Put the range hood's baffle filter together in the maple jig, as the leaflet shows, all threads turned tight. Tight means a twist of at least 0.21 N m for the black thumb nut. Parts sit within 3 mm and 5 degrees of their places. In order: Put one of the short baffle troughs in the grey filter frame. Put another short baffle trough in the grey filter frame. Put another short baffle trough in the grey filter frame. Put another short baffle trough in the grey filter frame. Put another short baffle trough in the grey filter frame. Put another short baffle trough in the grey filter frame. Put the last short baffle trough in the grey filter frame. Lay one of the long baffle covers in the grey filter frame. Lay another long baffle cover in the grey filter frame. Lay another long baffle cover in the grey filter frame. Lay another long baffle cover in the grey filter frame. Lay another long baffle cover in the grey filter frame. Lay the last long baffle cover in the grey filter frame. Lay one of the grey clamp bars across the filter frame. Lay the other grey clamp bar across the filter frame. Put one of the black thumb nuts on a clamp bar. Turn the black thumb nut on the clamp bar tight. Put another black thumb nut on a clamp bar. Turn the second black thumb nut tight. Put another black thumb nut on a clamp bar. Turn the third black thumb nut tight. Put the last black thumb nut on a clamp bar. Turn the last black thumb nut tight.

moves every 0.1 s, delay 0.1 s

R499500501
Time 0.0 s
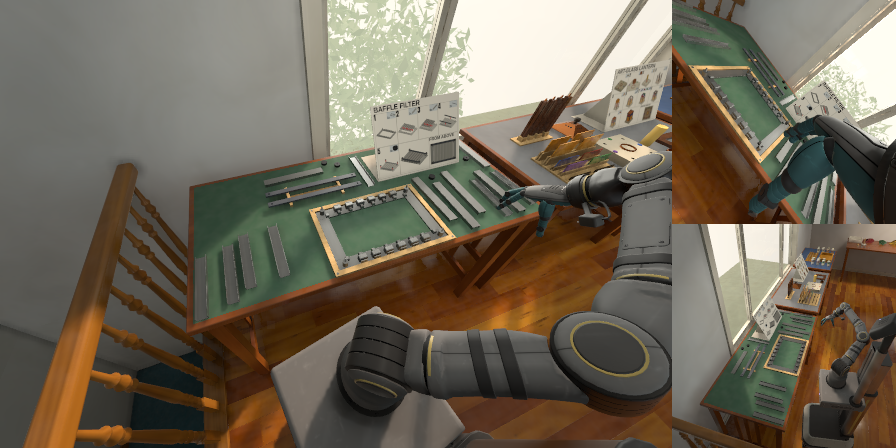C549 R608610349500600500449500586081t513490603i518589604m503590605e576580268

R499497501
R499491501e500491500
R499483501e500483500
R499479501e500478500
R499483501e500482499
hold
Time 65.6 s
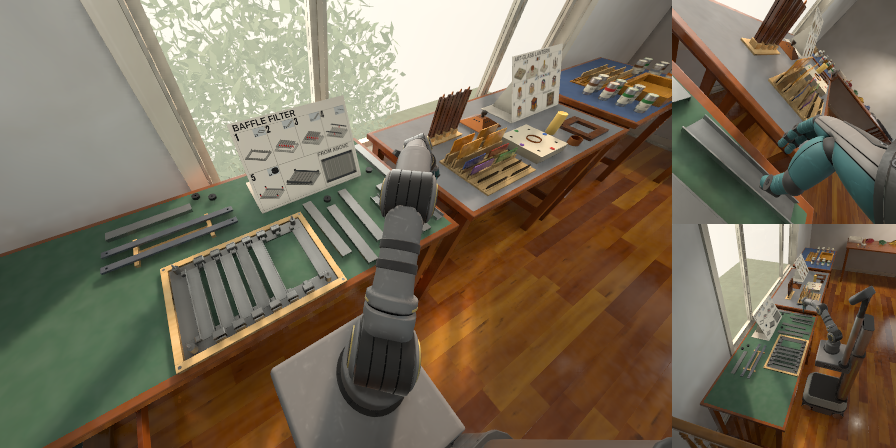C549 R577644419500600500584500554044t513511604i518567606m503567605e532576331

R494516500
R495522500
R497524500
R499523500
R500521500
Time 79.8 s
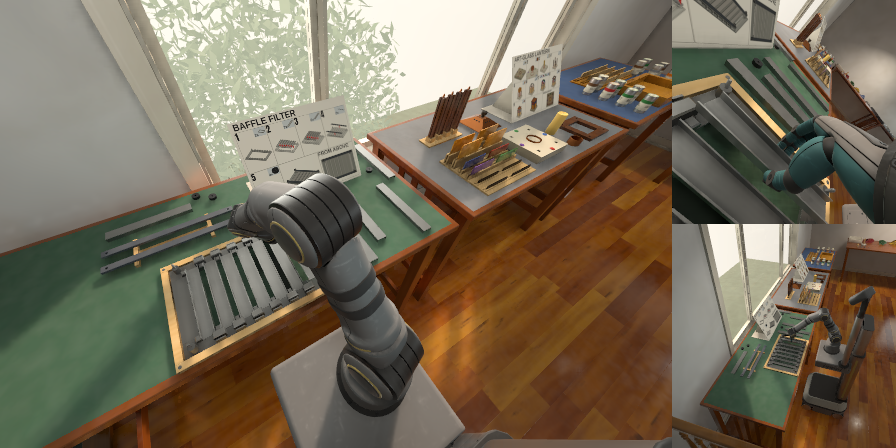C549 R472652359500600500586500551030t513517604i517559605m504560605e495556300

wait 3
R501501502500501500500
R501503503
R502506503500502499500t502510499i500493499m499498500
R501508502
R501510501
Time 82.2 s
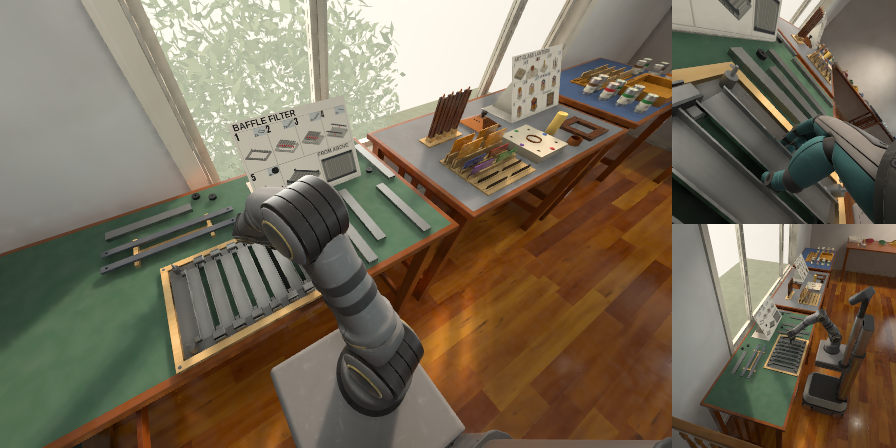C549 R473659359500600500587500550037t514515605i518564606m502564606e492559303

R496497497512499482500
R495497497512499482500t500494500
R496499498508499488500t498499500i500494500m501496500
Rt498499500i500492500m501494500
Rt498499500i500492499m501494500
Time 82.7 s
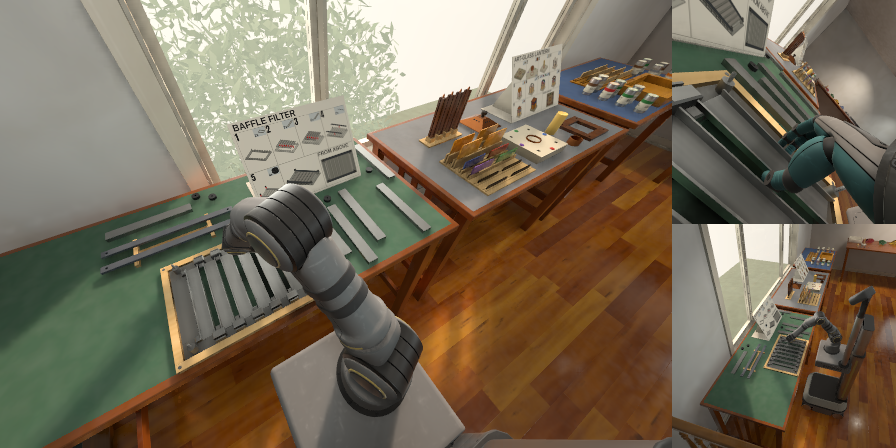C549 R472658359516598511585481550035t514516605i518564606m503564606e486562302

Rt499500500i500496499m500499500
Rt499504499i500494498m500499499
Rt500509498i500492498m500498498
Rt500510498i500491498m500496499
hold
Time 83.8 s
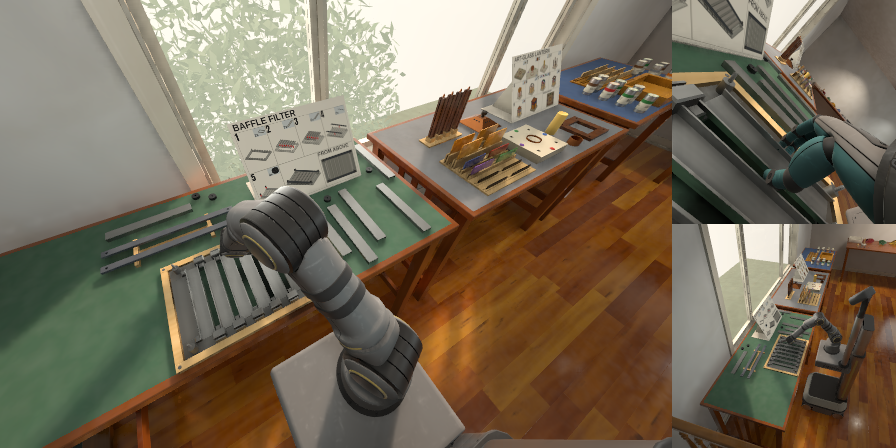C549 R472658359518598512584478550030t514518604i518560606m503561606e485563302

R499487499
R500485500
R501486501
R501490501
hold
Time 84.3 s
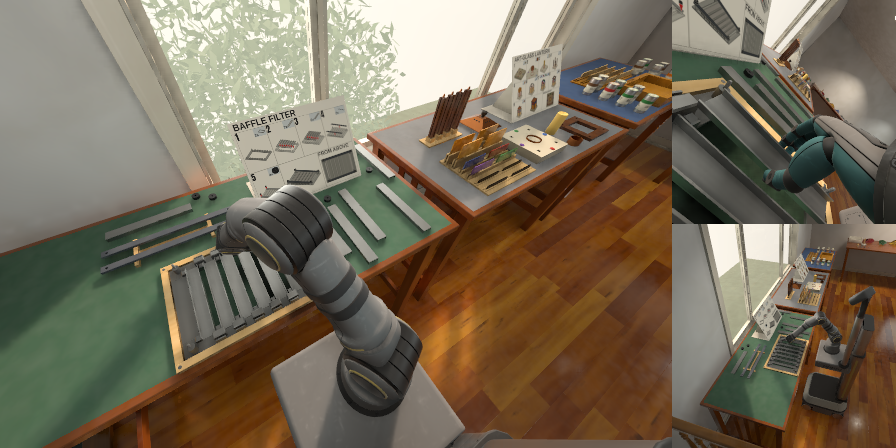C549 R472653359519598512584478550030t513518604i518560606m503561606e487561301

hold
hold
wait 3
R501499501497500504500
R502498501494500508500
R504498502491500513500
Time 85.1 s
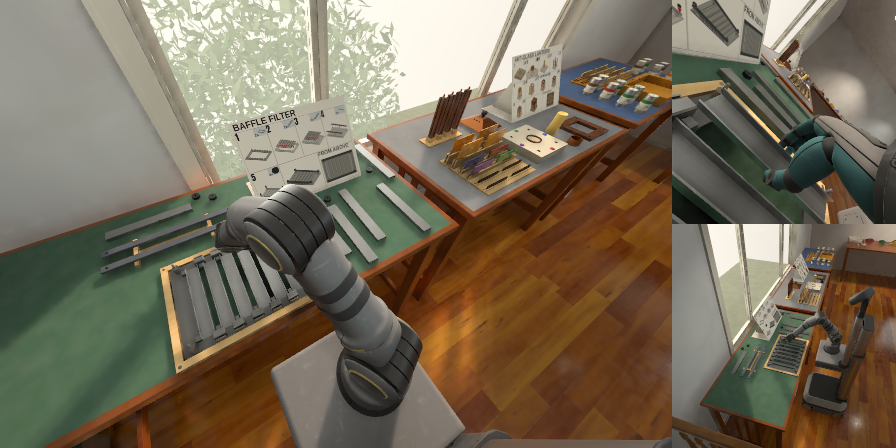C549 R472652359518598511584479550030t513518604i518560605m503561606e488560300

R504497503489500516500
R504497503490500516500
R503497502492500513500
hold
hold
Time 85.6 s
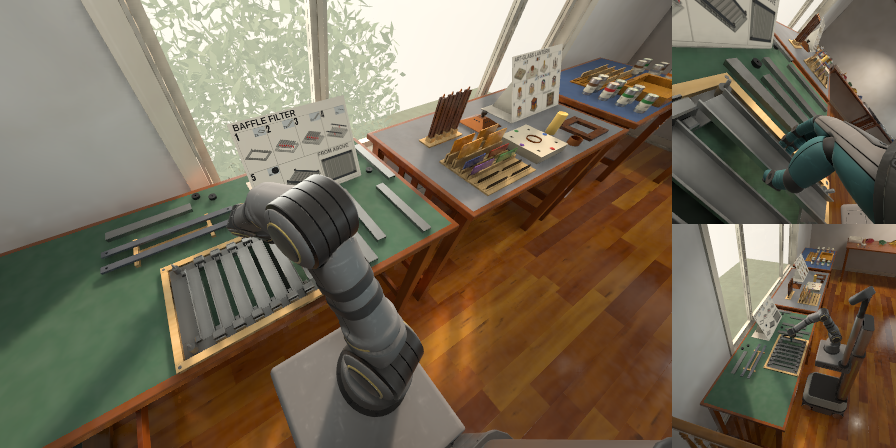C549 R472652359500600499586501551030t513518604i518560605m503561606e495556300

R501500501499500502500
hold
hold
hold
R500499500
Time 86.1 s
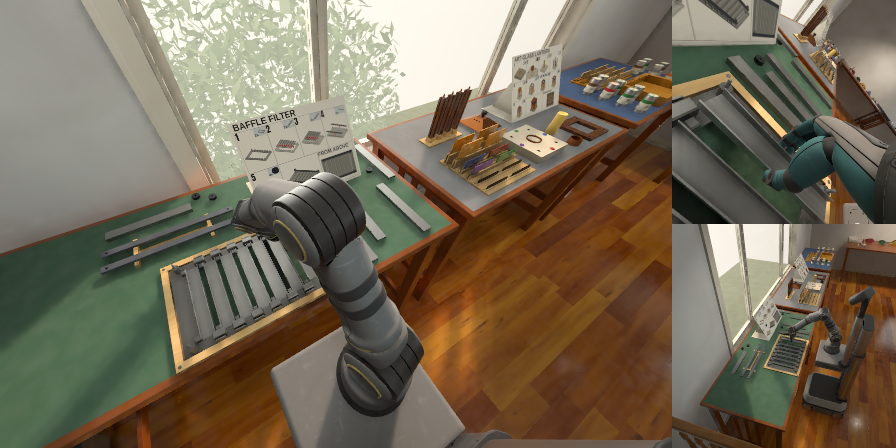C549 R472652359496600497586505551030t513518604i518560605m503561606e496556300

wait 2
R501502500499500501500
R501505501
R501508501498500502500
R500510501499500501500t502510499m500497499
R500512500
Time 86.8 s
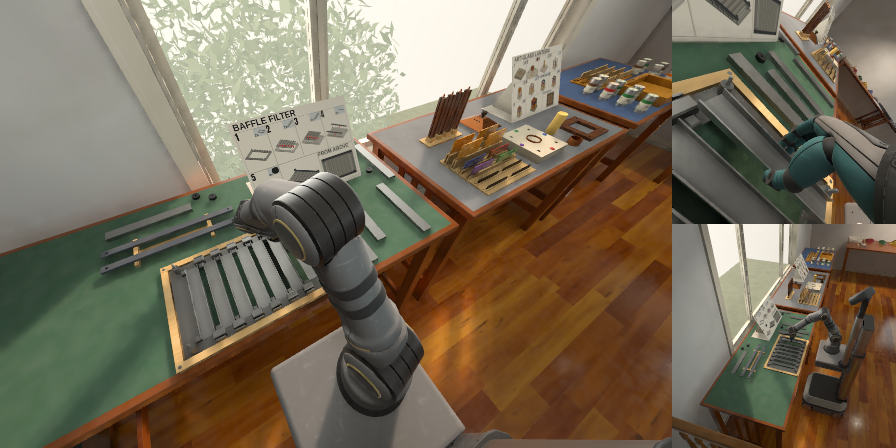C549 R472654359494600495586507551030t514517604i518560605m503561605e496556301

R500513500
R501512500
R501510500
R500508500
R500506501t500508498i500495499m500498499
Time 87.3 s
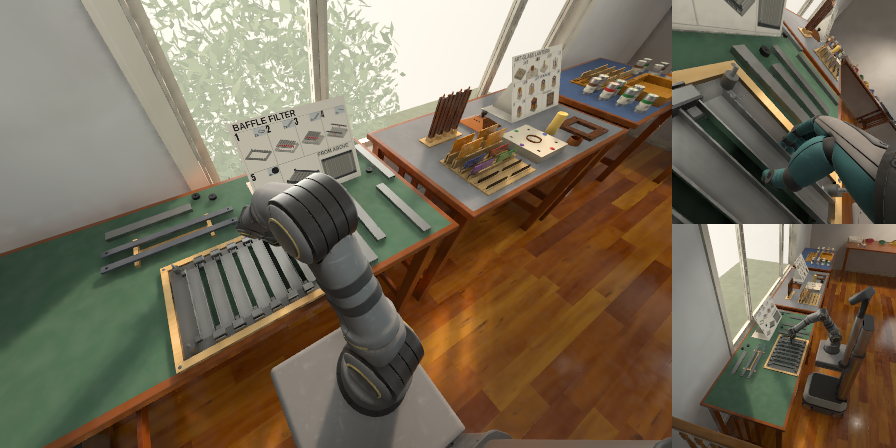C549 R472658359494600495586507551030t514517605i517560605m503560605e494557302

Rt500503500i500498500m500499500
Rt500499500i500501500m500501500
Rt500499500i500501500m500501500
Rt501498500i500502500m500502500
Rt501498500i500503500m500502500
hold
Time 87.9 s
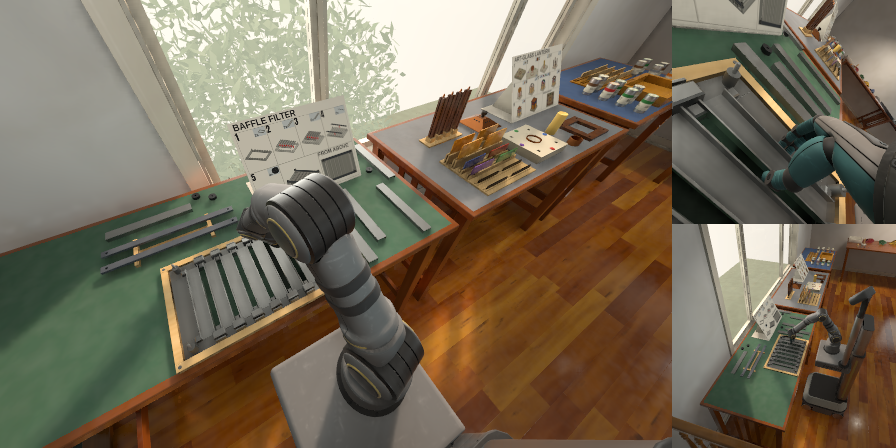C549 R472659359494600496586507551033t514516605i518560605m503562605e493558303

Rt500497500i500504500
hold
Rt500496500i500504500
R500501500i500504500
Rt500496500i500504501
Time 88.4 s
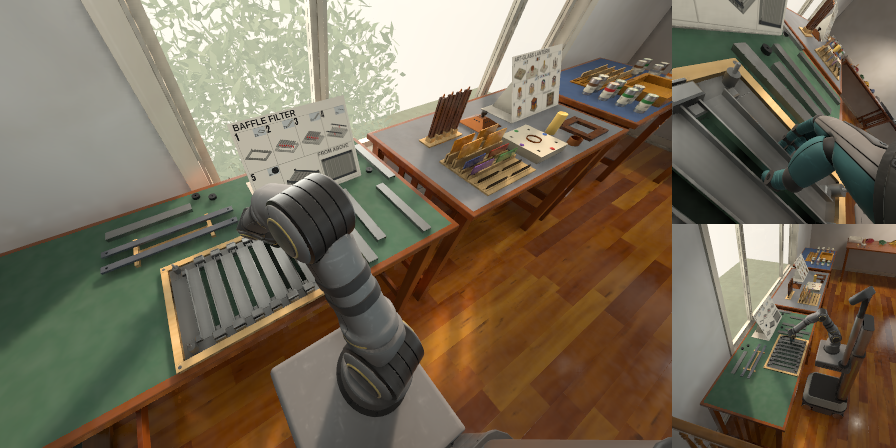C549 R472659359494600496586507551034t514516605i518562605m503563605e493558303

R500501500t500496500
Rt500495500
hold
Ri499503500
R500497500
R500489500
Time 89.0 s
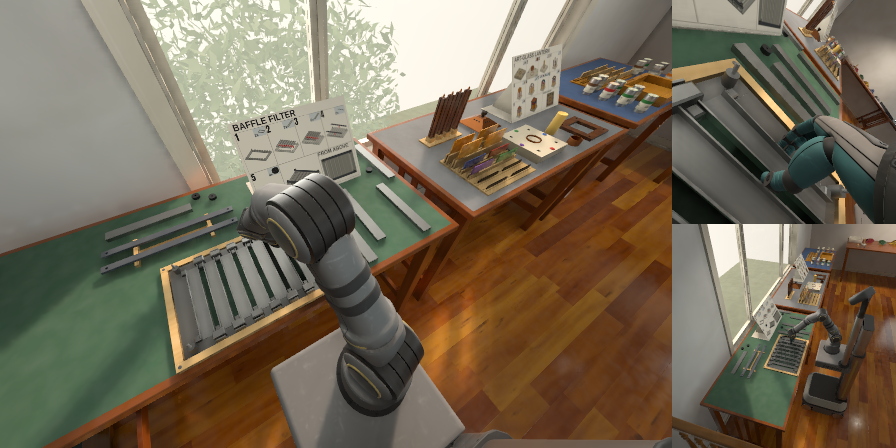C549 R472659359494600496586507551036t514514605i517563605m503563605e493558303

R502478502t500492500i500506500m500504500
R506467505t499492500i501503500
R516464514t499495500i501501500
R530468526501501499500t499502500
R543477537t499504500i500499500m501500500
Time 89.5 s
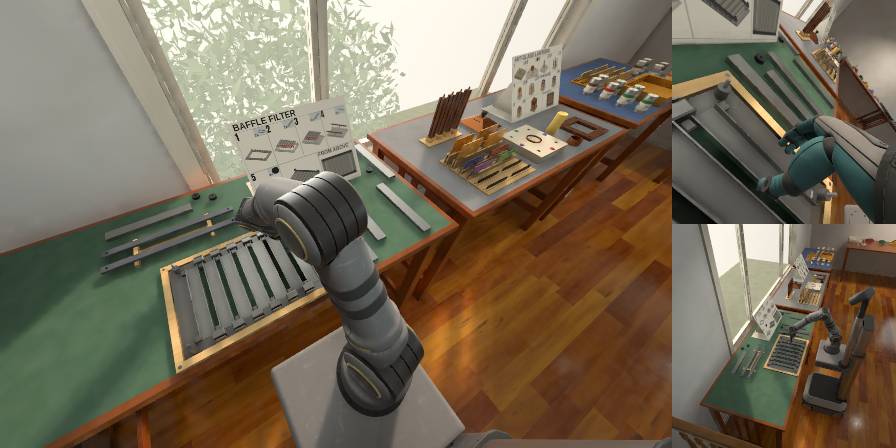C549 R474651361494600496586507551048t514507605i517568605m503567605e497555300

R552487544501501498500t499504500
R557494548501501498500
R559498550502501498500
R560499550502501498500
R560500550502501497500
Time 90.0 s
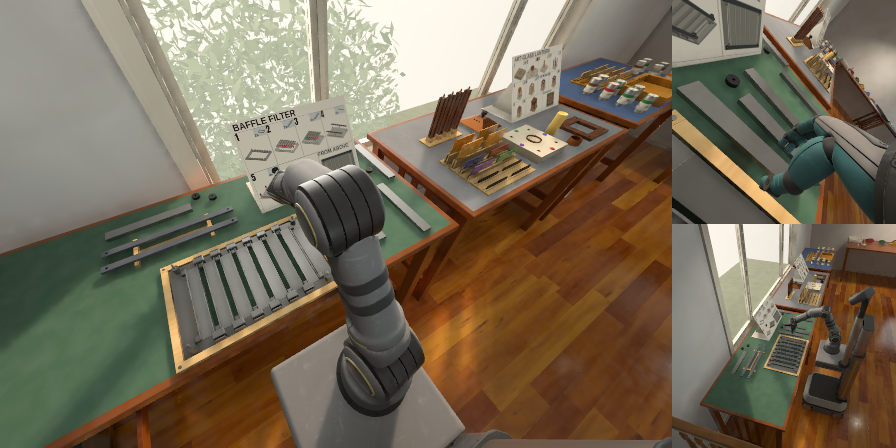C549 R493645377496600497587505550044t513511605i518567605m504567605e502555303

R558501549
R555503546502501498500
R548508540502501498500
R539514532
R527518523
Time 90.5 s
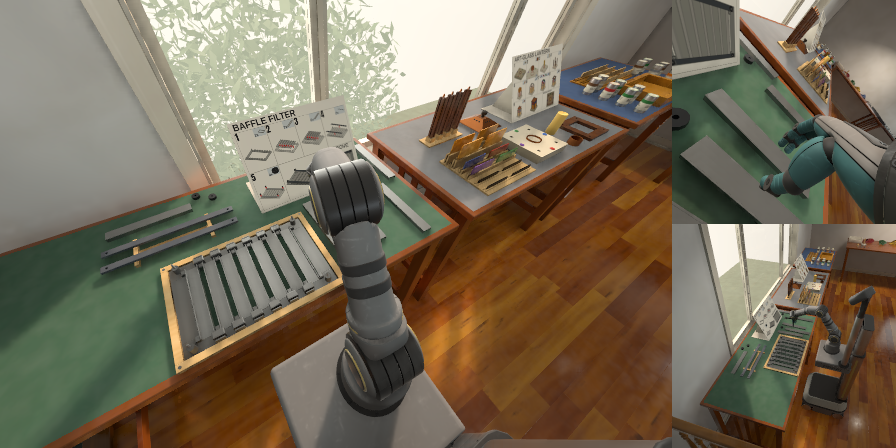C549 R515646396499600499587502549044t513511605i518567605m504567605e505560314

R515519513e503511516
R507515506
R502510502
hold
hold
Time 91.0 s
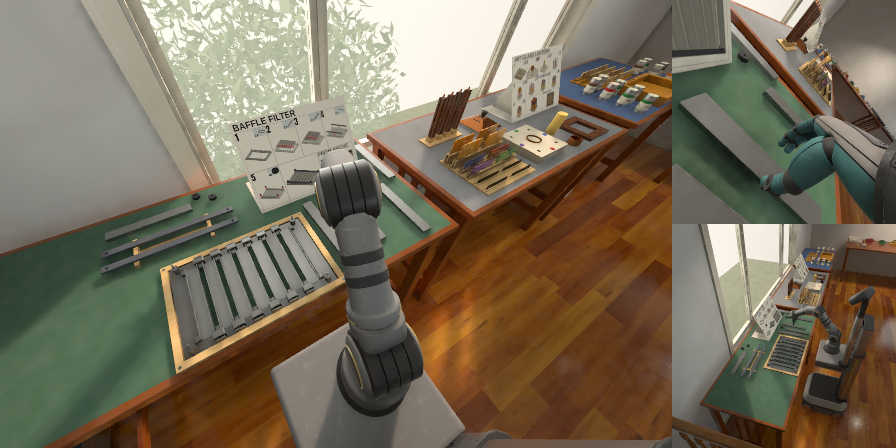C549 R522652401500600499588501548044t513511605i518567605m504567605e506564320

hold
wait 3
R500502500
R500506500501500499500
R500511500
R500515500
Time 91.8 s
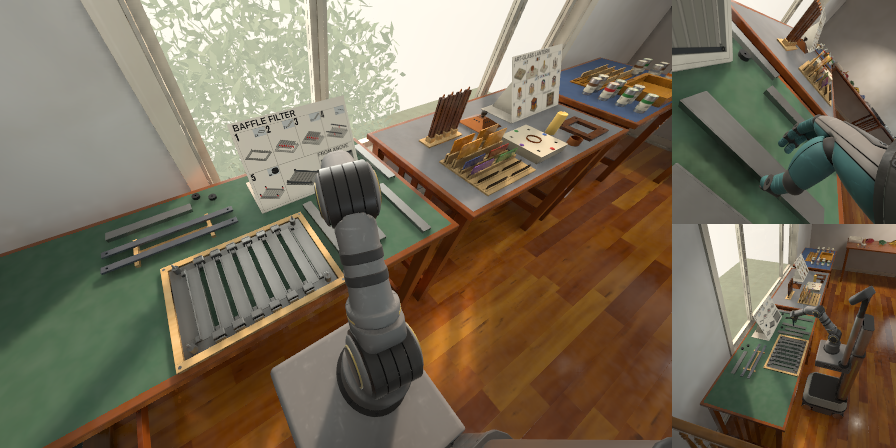C549 R522653401500600500588500548044t513511605i518567605m504567605e505565320

R500516500500500500500
R500515500t500502500i500497500m500497500
R500511501t500504500i500495500m500495500
R500507501t500504500i500495500m500495500
R500504500t500505500i500495500m500495500
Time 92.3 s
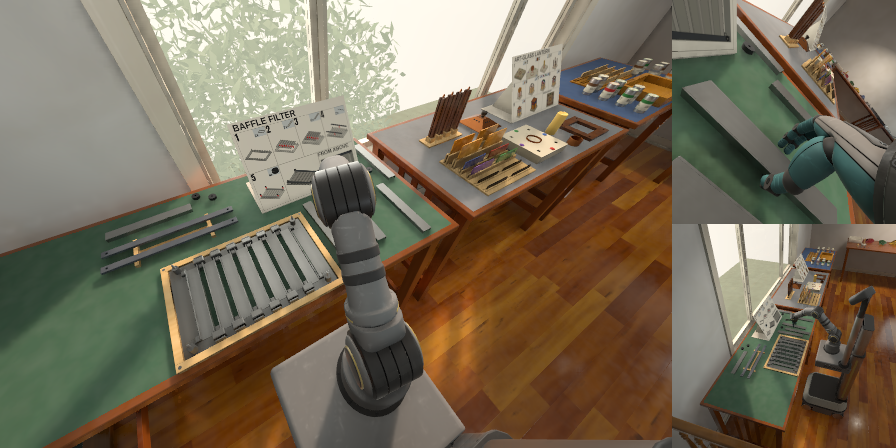C549 R522659401500600500588500548040t513512605i517565606m504564605e504567322

R500502500t500505500i500494500m500495500
Rt500505500i500494500m500495500
Rt500502500i500499500m500499500
Rt500506499i500497499m500499499
Rt501511498i500495499m500498499
R501499500
R501492500t501511498i500493498m500495499
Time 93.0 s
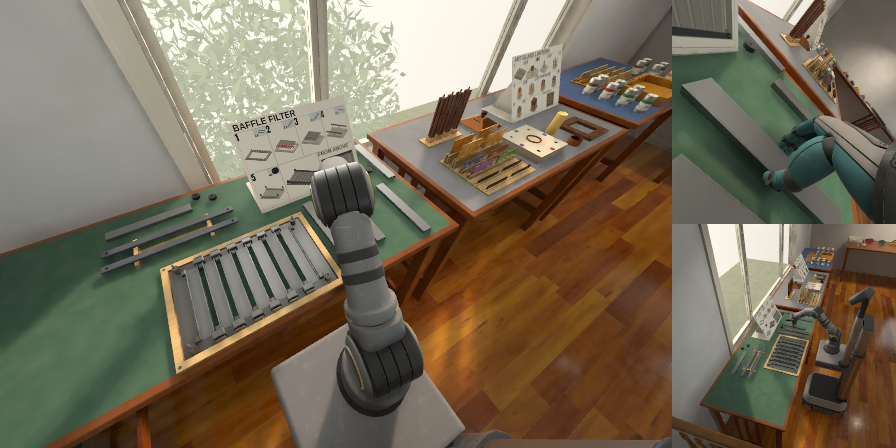C549 R522660401500600500588500548030t513517605i518560606m504560605e504567323

R500482500i500492498
R497469497t500511498
R491460493m500496499
R476462480500499500500
R460470467
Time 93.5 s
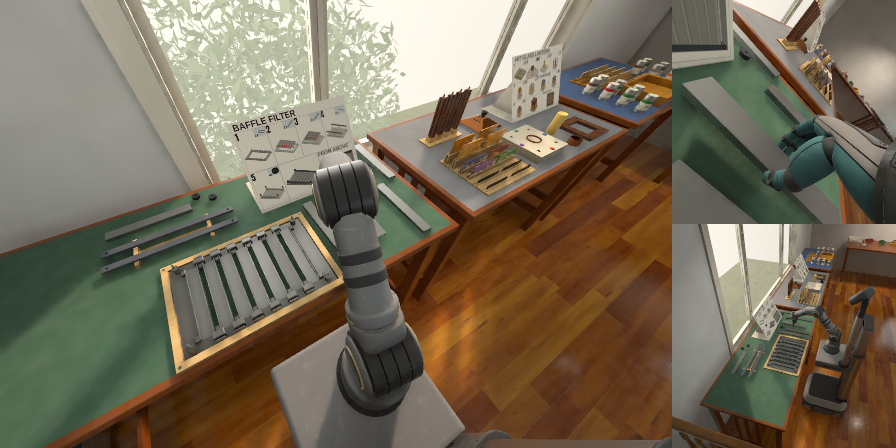C549 R521653401500600500588500548029t513517605i518559605m504559605e505564319

R448481456
R441490451499499500500
R438496448
R437499447499499500500
R436500446
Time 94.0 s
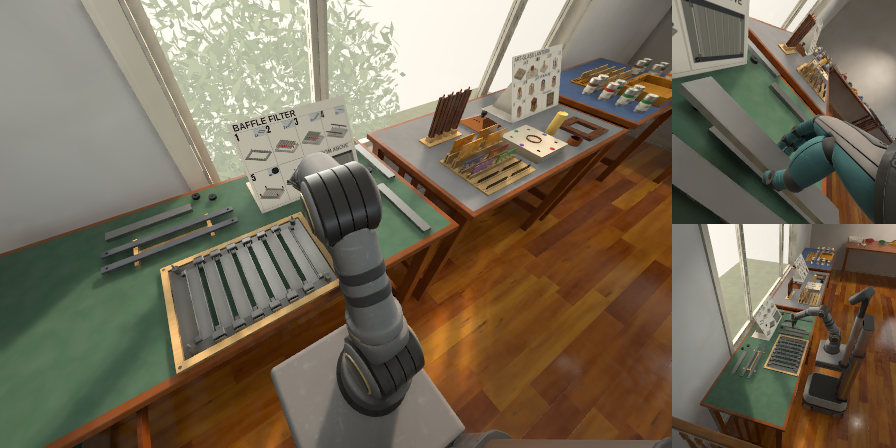C549 R500645383500600500587500550029t513517605i518559605m504559605e501556304

R437500447500499500500
R439501448
R443503451499499500500
R451509459
R462515468e486506500
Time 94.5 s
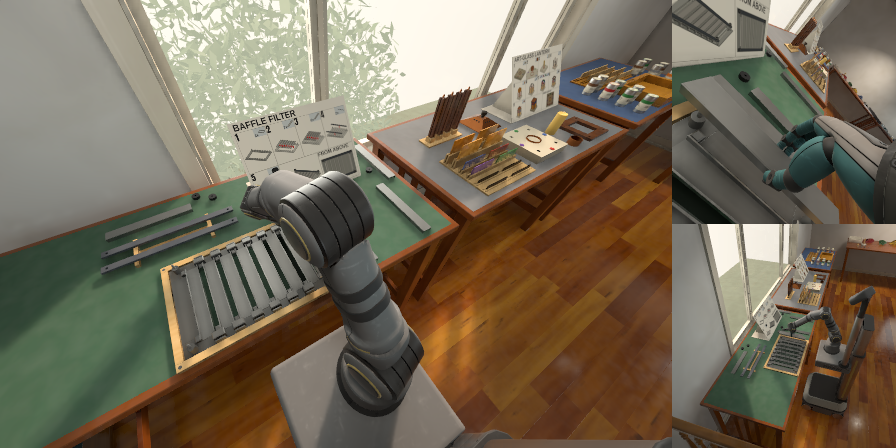C549 R477645364500600501586500551029t513517605i518559605m504559605e498554299

R476519480
R487519489
R495514496
hold
hold
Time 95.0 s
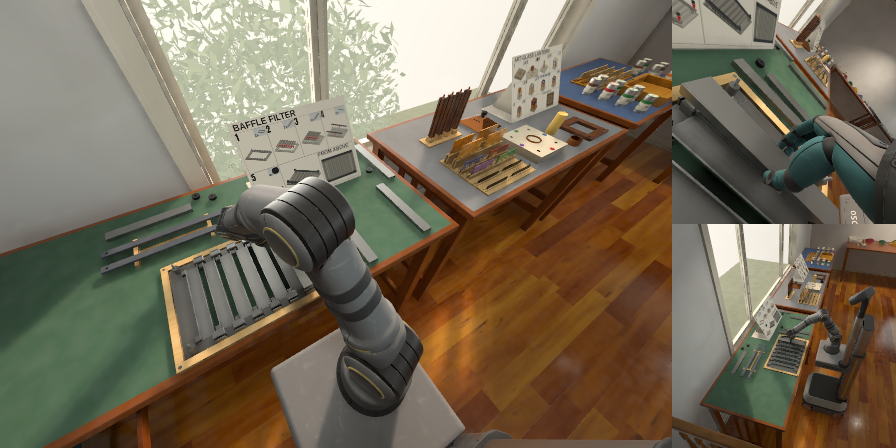C549 R467652356500600500586500551029t513517605i518559605m504559605e493557299

hold
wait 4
R501500501
R501501502499500500500t502511498
R501504502
R501507501
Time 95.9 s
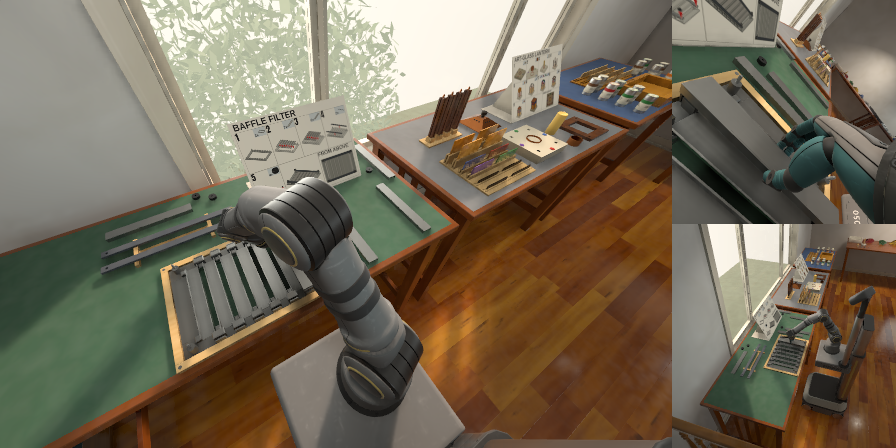C549 R467653356500600499586500551030t513517605i518559605m504559605e492557300

R500508501
R500508500
R500506500
R501505500
R501504501
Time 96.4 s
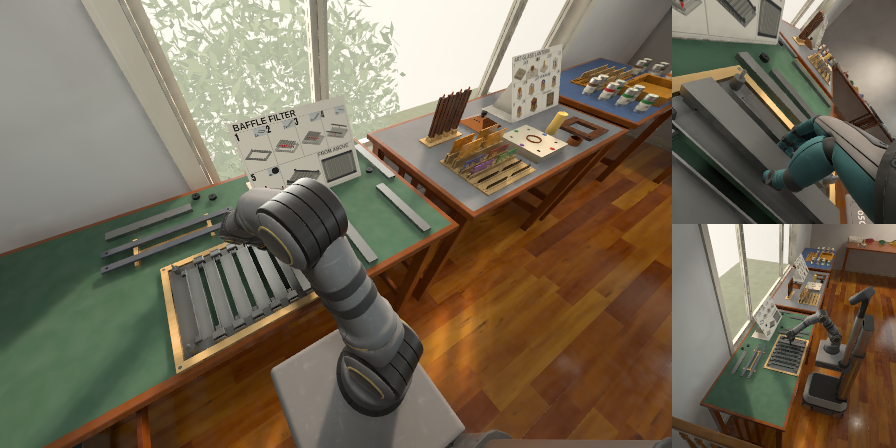C549 R467656356500600499586500551030t513517605i518559605m504559605e491558301

R501503501t500508498i499495499m500497499
R500502501t500503500i500498500m500499500
R500501500t500499500i500501500m500501500
R500501500i500501500m500502500
Rt500499500i500502500m500502500
Rt500498500i500502500m500503500
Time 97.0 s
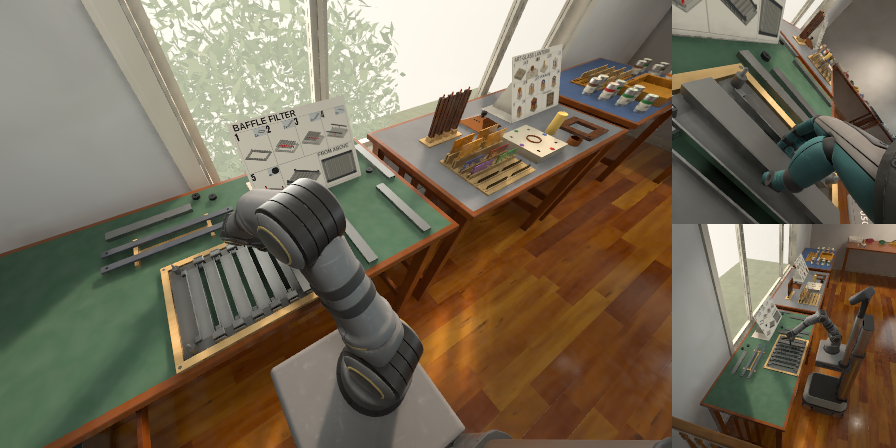C549 R467657356500600499586500551033t513515605i518560606m504561606e491559301

Ri500502500m500502500
Rt500499500i500502500
Rt500501500
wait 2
R501491501
R502482501t500499500i500502500m500502500
R508472505t500497500i500504500m500504500
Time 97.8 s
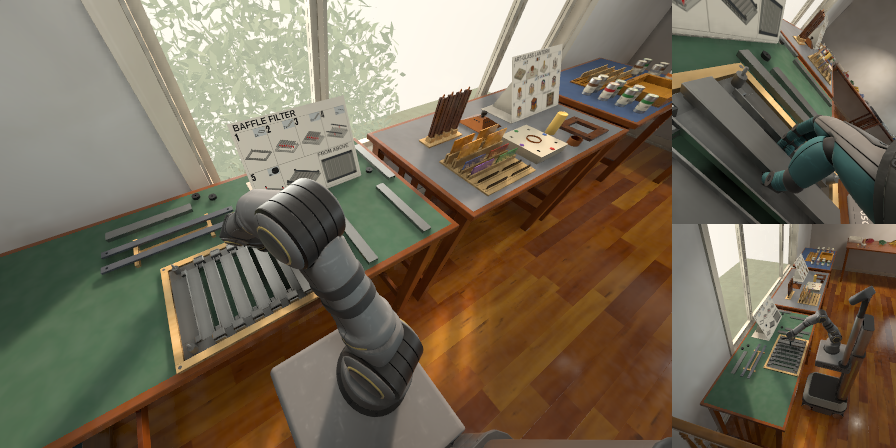C549 R467656356500600499586500551036t513515605i518563606m504563606e491558301

R516467510
R532471519
R547479528
R559488535
R565494538
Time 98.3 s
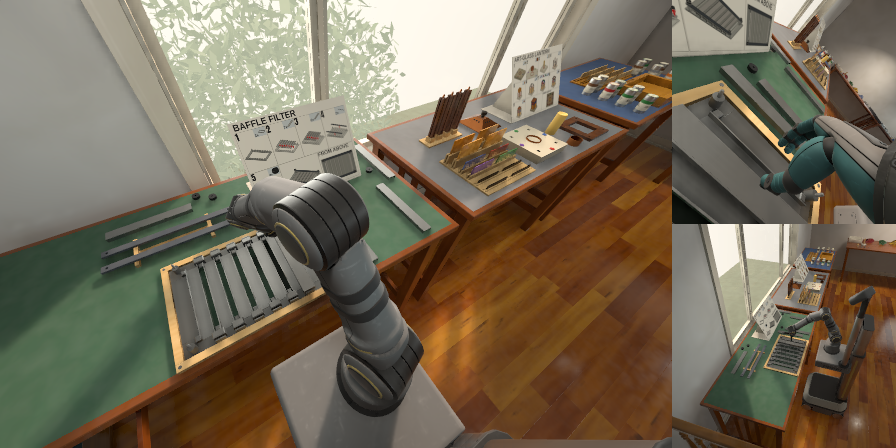C549 R477645362500600499586501551042t513512605i518567606m504567606e500554298

R568498539
R569499540
R570499540
R569499541
R569499541
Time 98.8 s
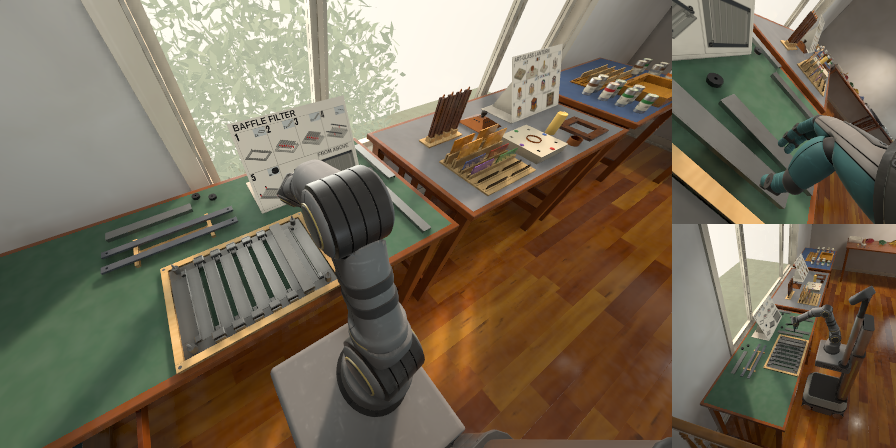C549 R501645376500600498586501551042t513512605i518567606m504567606e505553301

R569499541
R570500540
R570500540
R570500540502500500500
R569500540
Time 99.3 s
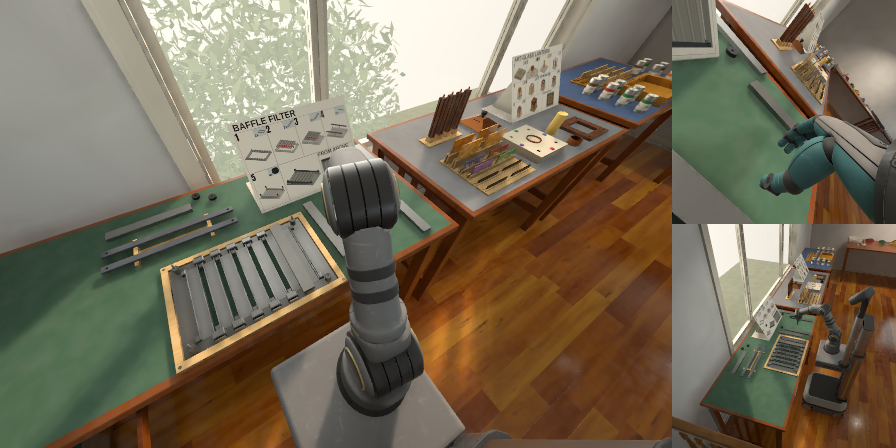C549 R531644394500600498586501551042t513512605i518567606m504567606e510558313

R566501538
R561504536
R551510530e524522527
R540516523
R525519514
